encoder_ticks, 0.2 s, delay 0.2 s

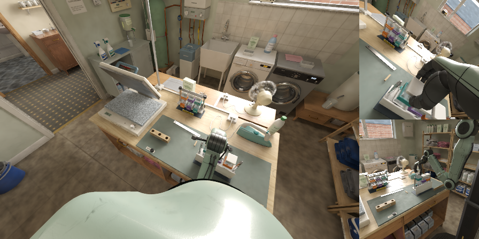R joints -9 0 136 -3 -99 4, 504 71 272, 2 1 -100, 100 5 2, 50, tips 21 17 149, 31 87 150, 8 86 150, -13 52 67. Torso joints 830. Base. Camera 95 40 944, 54 33 -78, 53 -85 0
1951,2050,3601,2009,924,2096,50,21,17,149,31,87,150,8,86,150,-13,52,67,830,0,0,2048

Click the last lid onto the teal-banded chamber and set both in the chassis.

1938,2032,3592,1992,957,2093,35,22,43,145,29,75,148,8,72,146,-13,52,67,830,0,0,2048
